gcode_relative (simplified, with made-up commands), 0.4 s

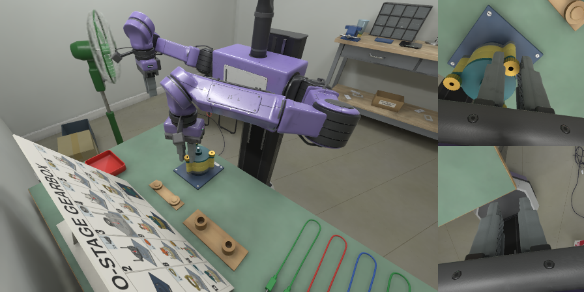R 381 -243 152, 0 0 -100, -28 -96 0, 22. L 491 74 91, 0 0 -100, 51 -86 0, 19. Camera 770 424 501, -59 -49 -64, -66 75 3

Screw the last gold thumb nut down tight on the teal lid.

T2 G91 G1 X-0.8 Y-0.2 Z-0.1 A0.0 B0.0 C-43.9 S8.6
